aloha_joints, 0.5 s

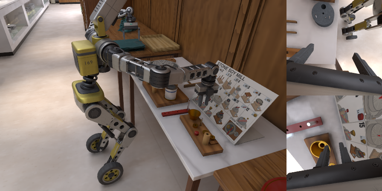R joints 88 76 -92 77 -90 87 -74, 431 -520 103, 0 0 -100, 97 -26 0, 28. L joints 114 71 -96 101 -56 99 -73, 378 293 264, -13 -37 -92, -94 33 0, 110. Torso joints 317. Base. Camera -265 -1112 697, 40 74 -54, 88 -47 1
[1.995, 1.234, -1.676, 1.759, -0.976, 1.732, -1.276, 1.00, 1.541, 1.319, -1.597, 1.338, -1.565, 1.514, -1.292, 0.25, 0.317, 0.000, 0.000, 0.000]

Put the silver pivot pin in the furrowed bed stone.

[1.993, 1.234, -1.677, 1.760, -0.977, 1.729, -1.277, 1.00, 1.542, 1.325, -1.596, 1.341, -1.566, 1.515, -1.294, 0.25, 0.317, 0.032, -0.003, -0.159]
